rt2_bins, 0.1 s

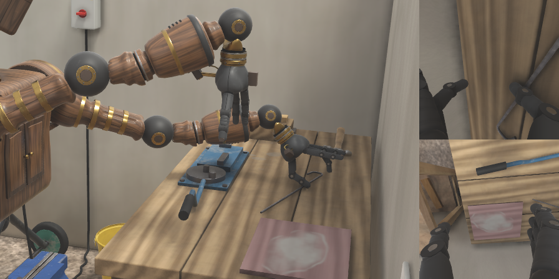R 666 22 309, 0 0 -100, 0 100 0, 126, tips 0 -75 145, 23 74 147, 0 74 147, -23 74 147. L 855 491 43, 70 -7 -71, -71 8 -70, 67, tips 0 43 143, 23 -102 130, 0 -42 144, -23 -102 130. Camera 945 -1423 728, -21 93 -30, 97 23 4

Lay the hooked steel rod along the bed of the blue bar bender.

0 128 128 128 128 128 128 0 128 128 128 128 128 128 128 128 128 128 128 128 120 129 127 129 137 128 109 128 129 128 128 128 128 128 128 128 128 128 128
